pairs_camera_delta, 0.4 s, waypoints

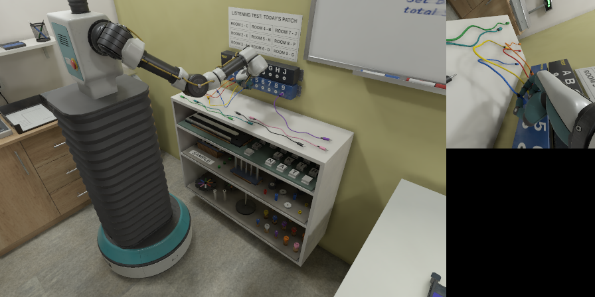R 120 -321 1461, 26 44 86, -79 -42 46, 1, tips 19 35 107, 18 57 108, 7 45 62, -10 43 55, -22 42 50. Base. Camera 1549, -3 -81 -58

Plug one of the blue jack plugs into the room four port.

position x=+1 y=-1 z=+1 rotation rx=-0.2 ry=-0.1 rz=+0.1 grip=-1 thumb thumb_x=+1 thumb_y=+9 thumb_z=-5 index index_x=+1 index_y=-10 index_z=-6 middle middle_x=+0 middle_y=+0 middle_z=-1 ring ring_x=+0 ring_y=+1 ring_z=+0 little little_x=+1 little_y=-1 little_z=+1 | base forward=+0 left=+0 turn_left=+0.0
